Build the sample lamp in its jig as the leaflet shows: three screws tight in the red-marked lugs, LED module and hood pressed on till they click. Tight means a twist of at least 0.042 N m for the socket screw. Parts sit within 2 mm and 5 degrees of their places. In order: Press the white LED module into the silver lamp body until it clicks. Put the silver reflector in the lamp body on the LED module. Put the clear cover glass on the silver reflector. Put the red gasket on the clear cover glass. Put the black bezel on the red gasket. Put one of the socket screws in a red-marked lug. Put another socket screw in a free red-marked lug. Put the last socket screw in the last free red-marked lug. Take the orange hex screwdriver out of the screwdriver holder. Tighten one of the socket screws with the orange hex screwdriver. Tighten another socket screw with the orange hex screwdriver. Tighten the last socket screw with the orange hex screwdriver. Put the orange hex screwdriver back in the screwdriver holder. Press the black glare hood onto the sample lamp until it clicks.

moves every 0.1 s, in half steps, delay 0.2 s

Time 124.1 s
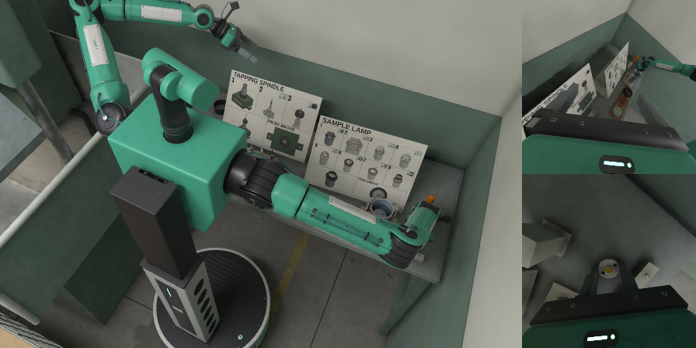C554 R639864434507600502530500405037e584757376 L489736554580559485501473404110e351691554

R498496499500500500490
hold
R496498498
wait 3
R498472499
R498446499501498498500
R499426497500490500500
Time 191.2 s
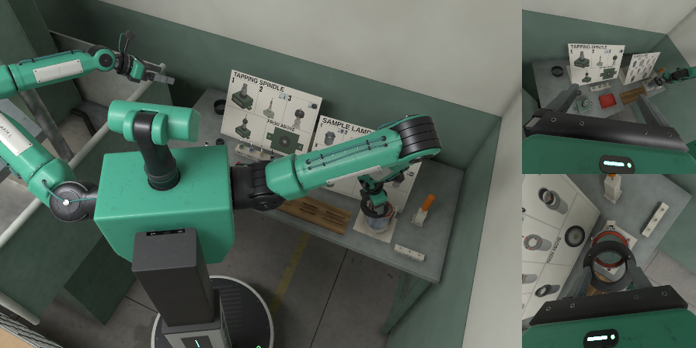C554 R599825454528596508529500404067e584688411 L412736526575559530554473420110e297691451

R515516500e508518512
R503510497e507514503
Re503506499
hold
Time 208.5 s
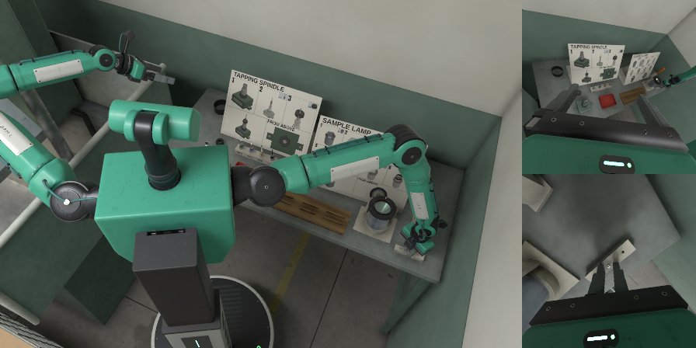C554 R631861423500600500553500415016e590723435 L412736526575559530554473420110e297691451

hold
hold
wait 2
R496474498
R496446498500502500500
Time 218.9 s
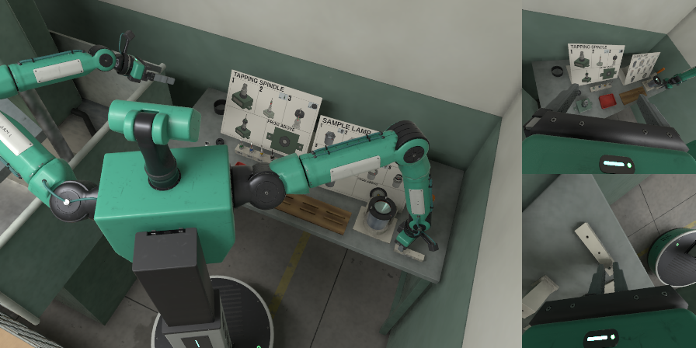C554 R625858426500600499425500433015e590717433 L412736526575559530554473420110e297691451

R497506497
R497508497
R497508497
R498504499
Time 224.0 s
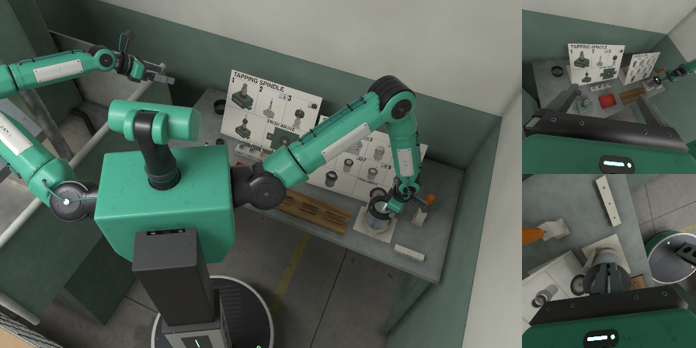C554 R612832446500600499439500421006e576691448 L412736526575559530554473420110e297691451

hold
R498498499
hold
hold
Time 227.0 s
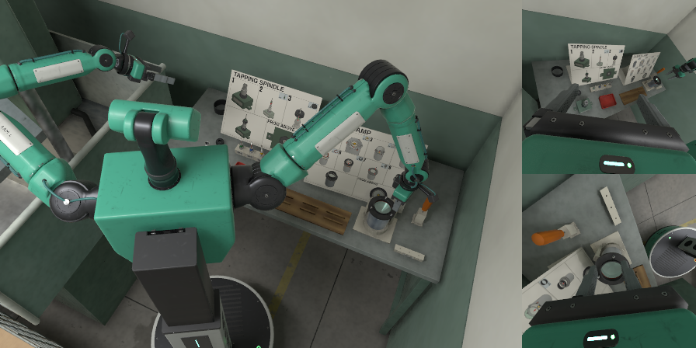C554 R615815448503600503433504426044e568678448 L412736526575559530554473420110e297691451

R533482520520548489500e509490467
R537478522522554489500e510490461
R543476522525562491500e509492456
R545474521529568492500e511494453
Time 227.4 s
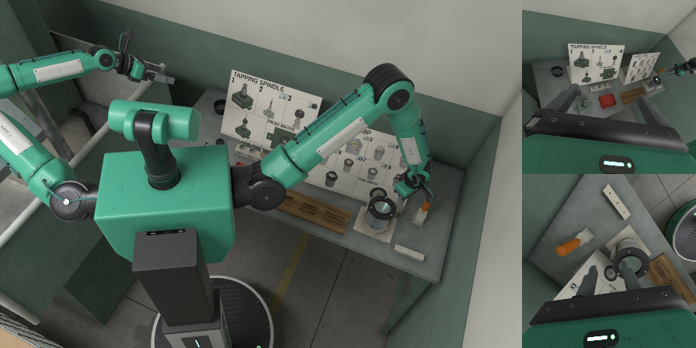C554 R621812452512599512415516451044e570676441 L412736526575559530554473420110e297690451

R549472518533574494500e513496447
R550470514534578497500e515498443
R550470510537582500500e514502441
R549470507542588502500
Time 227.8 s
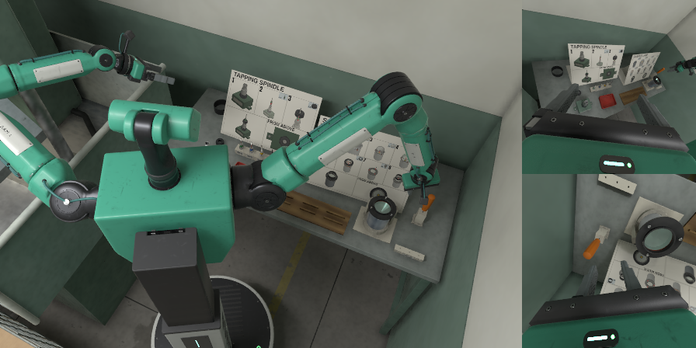C554 R632806457526594523403525504044e573674430 L412736526575559530554473420110e297691451

R549472503546590504500
R546472497547592506500
R542478492551594512500e518520436
R538484487552594515500
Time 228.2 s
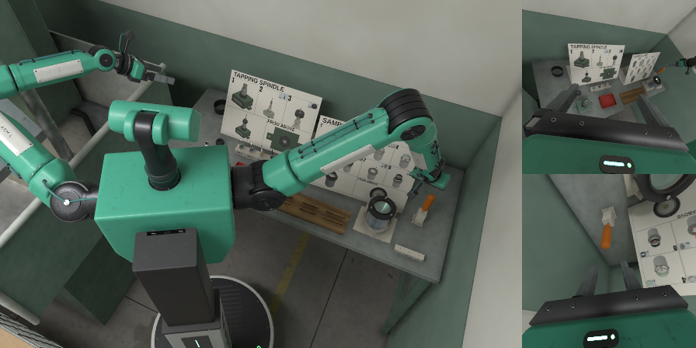C554 R643800459541586529427512568044e576675416 L412736526575559530554473420110e297691451

R534488486553596518500e517530438
R528492484554598520500e516534440
R523498481554596520500e515538443
R514504482554594522500
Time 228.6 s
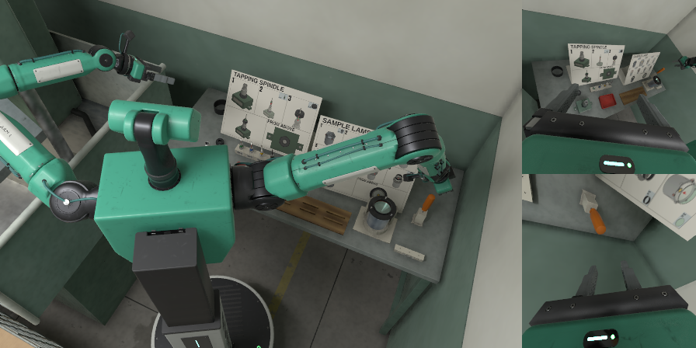C554 R652796456552581528492472596044e579680402 L412736526575559530553473420110e297691451

R507508483551592523500
R501512487548588524500
R496516490548586526500e514548460
R490518494546584525500e513550462
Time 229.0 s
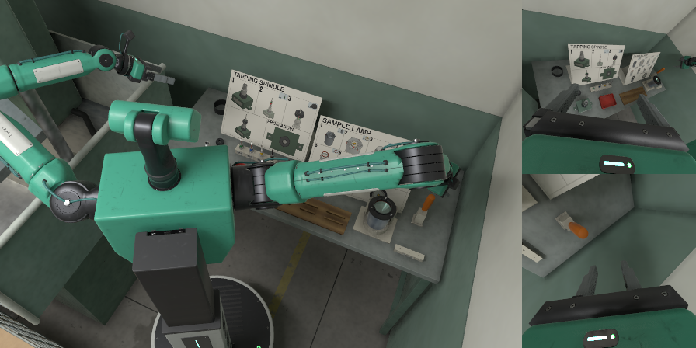C554 R656797453555581521559444559044e582688390 L412736526575559530554473420110e297691451

R484520496541580526500e510546470
R481520499537574526500e510546476
R479518504533570524500e509546478
R476518505529564523500e509542484
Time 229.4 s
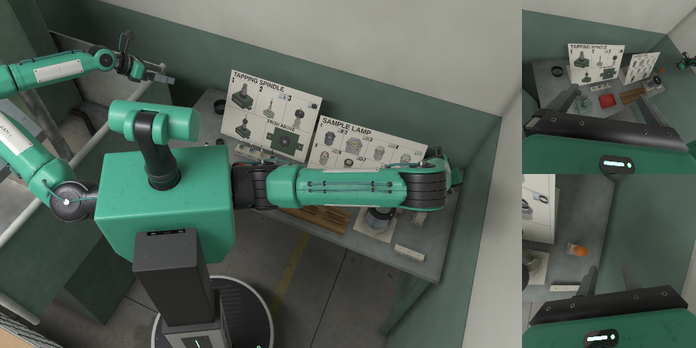C554 R655802451550585516587451491044e584698382 L412736526575559530554473420110e297691452

R475516507527560524500e507538488
R475512507521554522500e506536490
R477510510518548520500e507534494
R479508509515540517500e505526498
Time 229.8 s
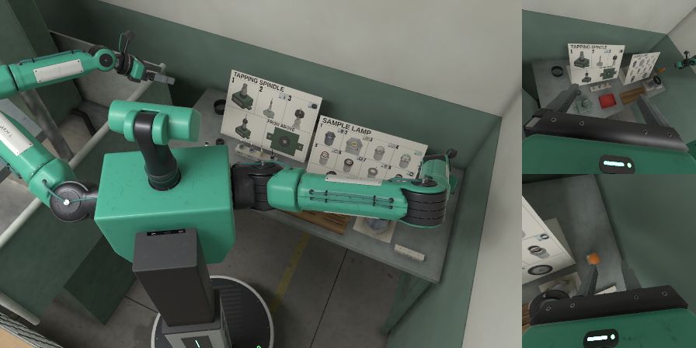C554 R650806452540591514576475440044e586707378 L412736526575559530554473420110e297691451

R479506509514534514500e503522497
R482504508510528513500e503522497
R485502505507520509500e503514499
R490500503506514507500e502508501
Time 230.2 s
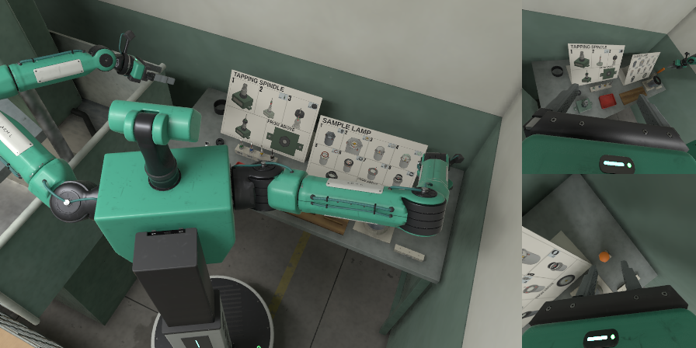C554 R646809455532594513555493417044e587713376 L412736526575559530554473420110e297691451

R494500500e502508501
hold
R498498499500500500500
hold
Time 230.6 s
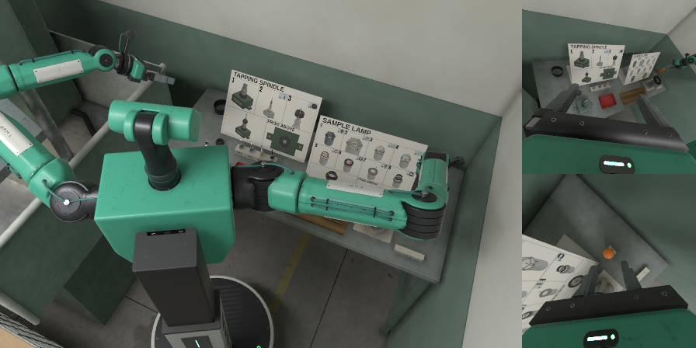C554 R644809456528595514545500411044e587716376 L412736526575559530554473420110e297691451

hold
R503506499497500507500
R508516501492500514500
R516524504489500521500
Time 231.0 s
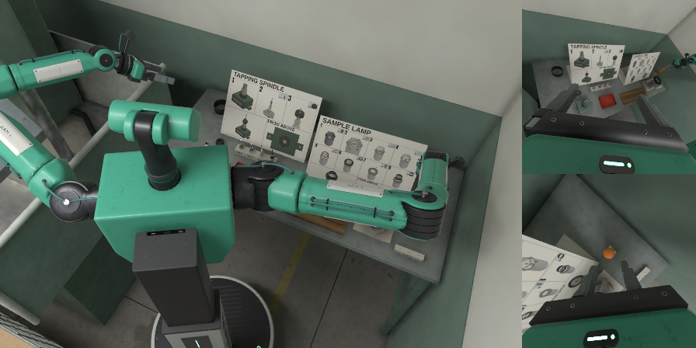C554 R644810456528595514545500411044e587716376 L412736526575559530554473420110e297691451

R517528507486502524500
R515530506485502526500
R513530505488500523500
R508532501491500516500
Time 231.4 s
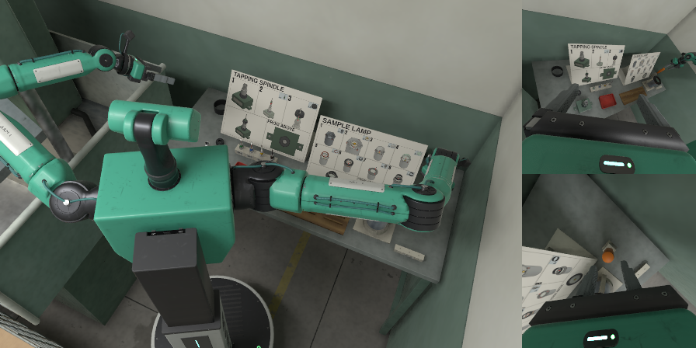C554 R647815458513599506545500411044e591721385 L412736526575559530554473420110e297691452

R503536499495500507500
R501540498
R499544497
R499542497
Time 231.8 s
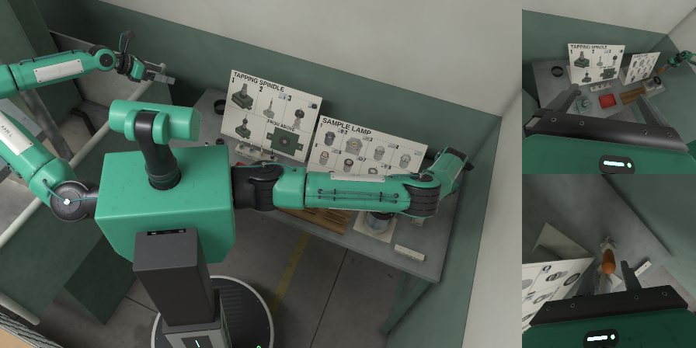C554 R649823459500600500545500411044e593726397 L412736526575559530554473420110e297691451

R499534497
R499516497
hold
R497496497
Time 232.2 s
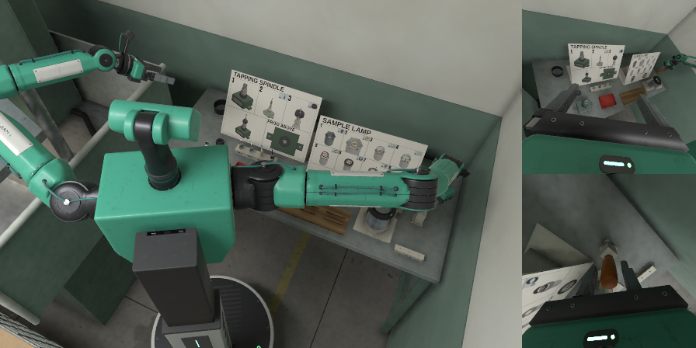C554 R649833459500600500545500411044e594728402 L412736526575559530554473420110e297691451

hold
R499498497
R499498497500500500460
R498498499500500500460
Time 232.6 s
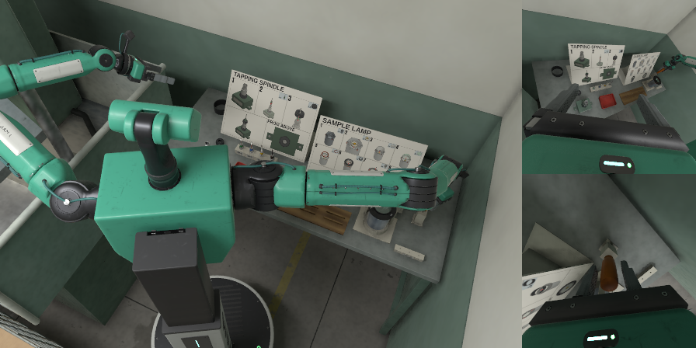C554 R649833459500600500545500411044e594728402 L412736526575559530554473420110e297691451

R498496499500500500470
hold
hold
hold
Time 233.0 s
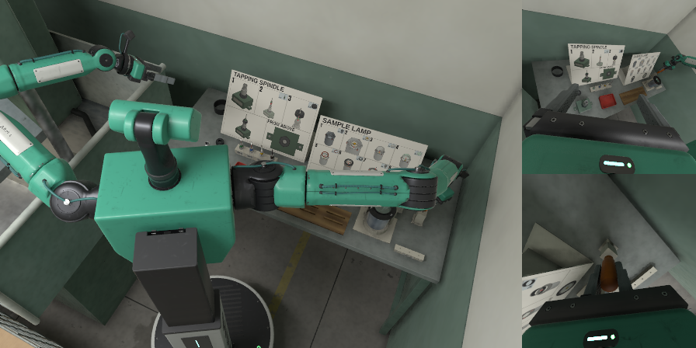C554 R649833459500600499545500411025e594728402 L412736526575559530554473420110e297691451

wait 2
R499474497e498498484
R499450497e497494471
R496438498e497490471
R496436498e494486472
R492436499e494488472
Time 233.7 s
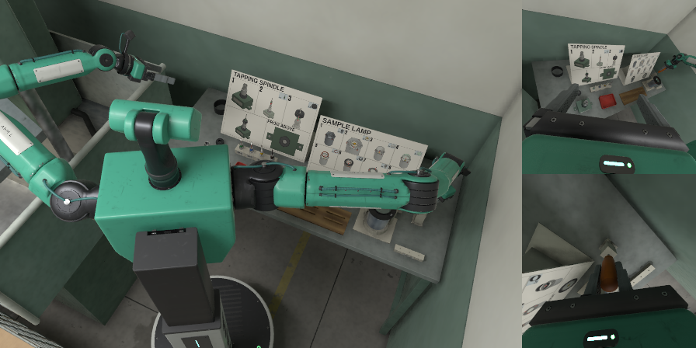C554 R649828459500600500545500411025e594728399 L412736526575559530554473420110e297691451

R487432499
R478420500500498500500
R468410498500496500500
R462406497502496501500
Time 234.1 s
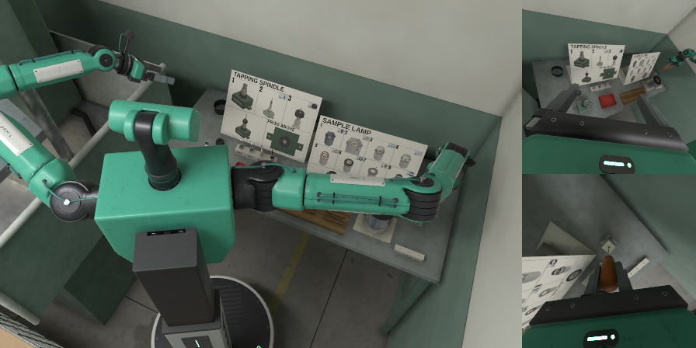C554 R648814459500600500545500411025e593724392 L412736526575559530554473420110e297691451

R455408499502496501500e489482463
R437432500499496502500e488486465
R416458500499494502500e487482464
R403484499e487486464
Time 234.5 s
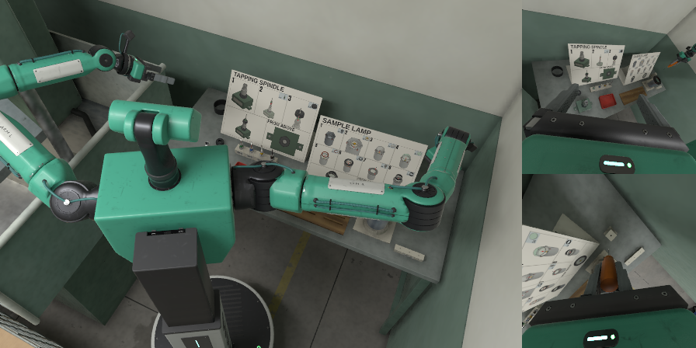C554 R640795459501600500548500412025e590719383 L412736526575559530554473420110e297691451

R398500501502496501500
R402518501501494503500
R414532499
R440538499499498502500
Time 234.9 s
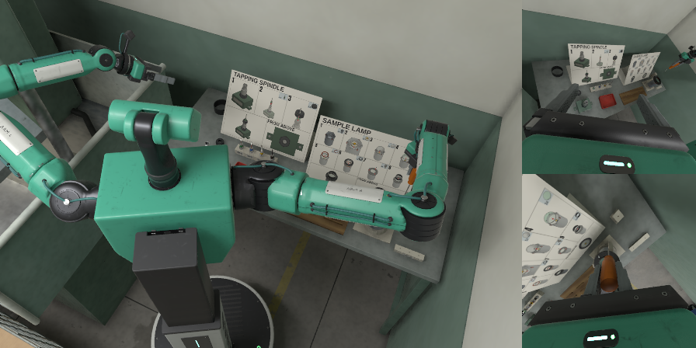C554 R620790460501600500551500414025e587715374 L412736526575559530554473420110e297691452

R466534499500498500500
R486518498e502508501
hold
hold
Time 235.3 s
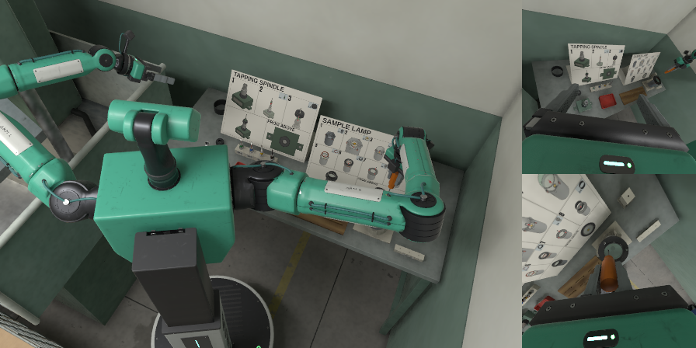C554 R607797460500600499553499415025e586714374 L412736526575559530554473420110e297691452

hold
hold
hold
hold
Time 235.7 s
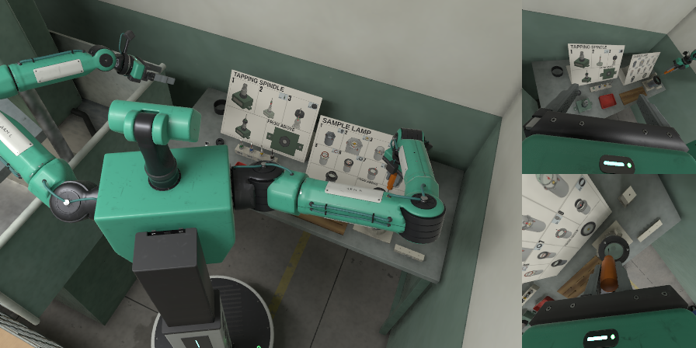C554 R607798460500600500553500415025e586715373 L412736526575559530554473420110e297691451

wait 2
R496498498500476500500
R496498498500450500500
R499496497499428502500e501506498
R499496497499414502500
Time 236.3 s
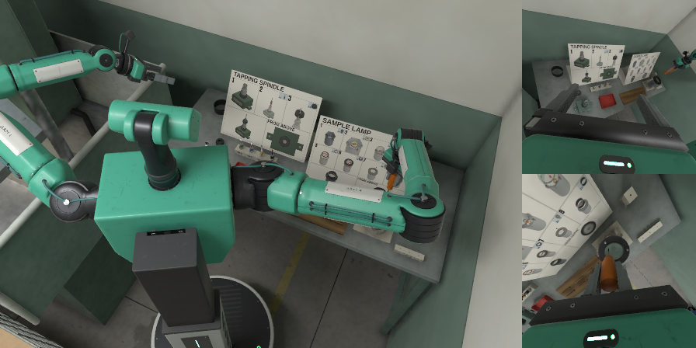C554 R607798460500600500559500419025e586715374 L412736526575559530554473420110e297691452

R497498497501408503500e501508498
R496498494502406501500
R497496492500406500500e500508496
R495496491500406500500
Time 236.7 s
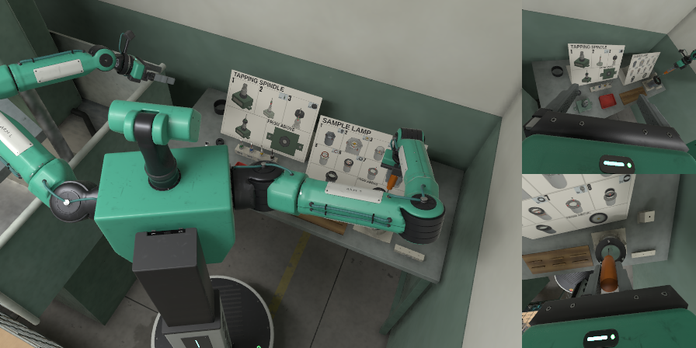C554 R607798460500600500595500468025e586716373 L412736526575559530554473420110e297691451

R496498494499406502500e500506496
R496498494499404502500
R496496494499404502500e500508496
R496496494500404500500
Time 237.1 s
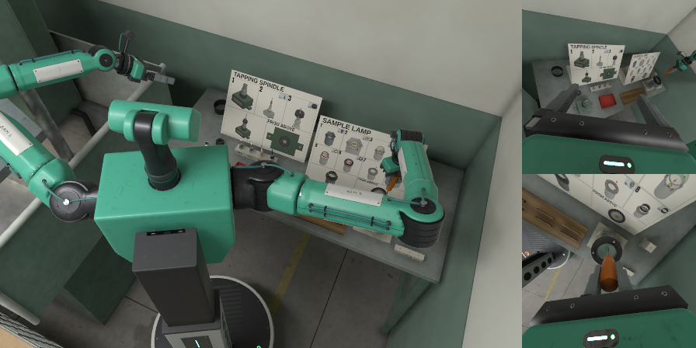C554 R606798459500600500592500538025e586717371 L412736526575559530554473420110e297691452

R496498494500406500500
R494498493499406502500e500506496
R494496493499406502500e500510496
R496498494500404500500e499506493
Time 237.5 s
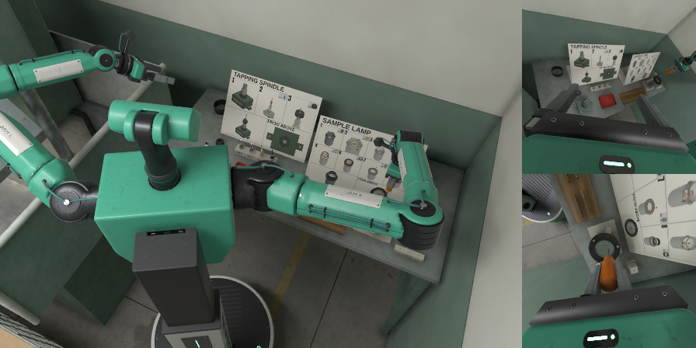C554 R606798458500600500544500590025e586717370 L412736526575559530554473420110e297691452

R496498494500404500500
R496498494499406502500e500504496
R497496492499410502500
R497496492500414500500
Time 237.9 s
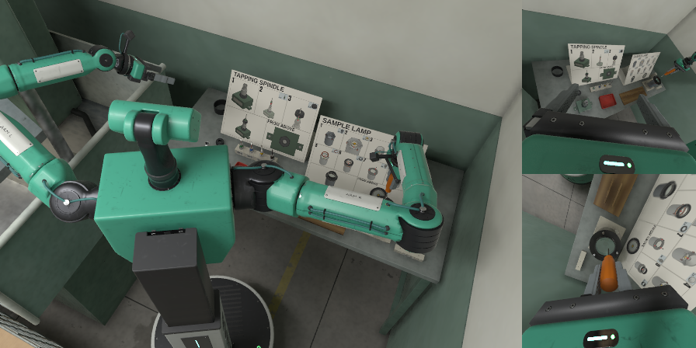C554 R605798457500600500474500596025e585719369 L412736526575559530554473420110e297691452

R496498494500432500500e500504500
R497498497500454500500
R499496497500474500500
R499496497
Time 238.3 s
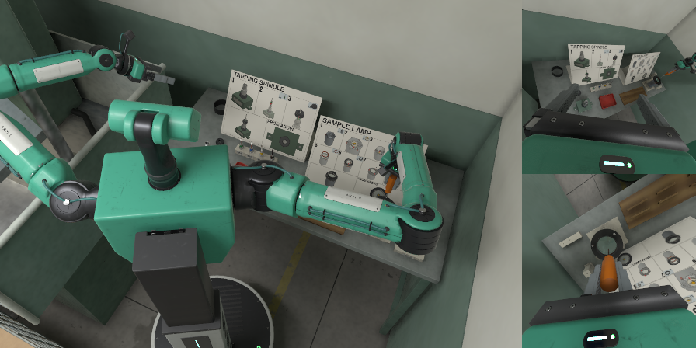C554 R605798456500600500423500564025e585719368 L412736526575559530554473420110e297691452

hold
hold
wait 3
R507498514
R518498531
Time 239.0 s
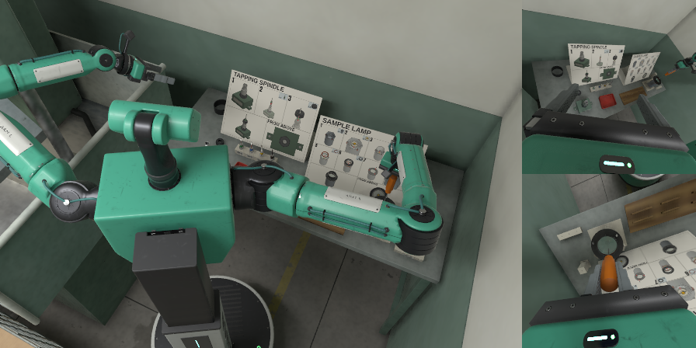C554 R605798456500600500416500555025e585719368 L412736526575559530554473420110e297691452

R520502536
R516506530
R508506516
R501504503
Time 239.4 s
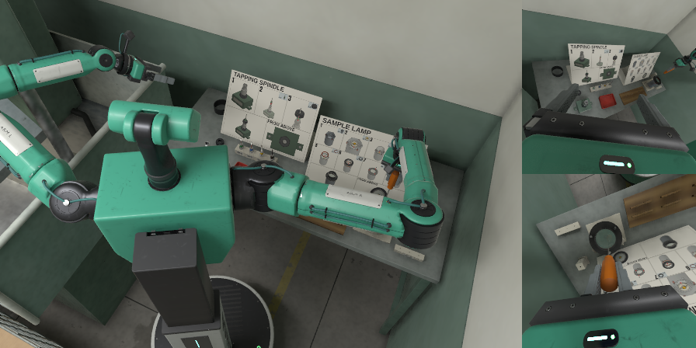C554 R608799461499600500416499555025e587720374 L412736526575559530554473420110e297691452

R498504495501508498500
R498504495501522498500e502506505
R498504499500556500500
R498502499500588500500e502504505
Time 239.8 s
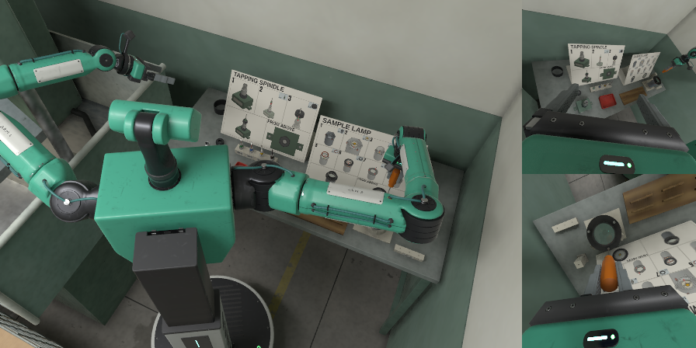C554 R609801464500600500418500557025e588721376 L412736526575559530554473420110e297691451

R498502499500602500500
R496502498500602500500
R497500497501604498500e501500503
R497500497501604498500
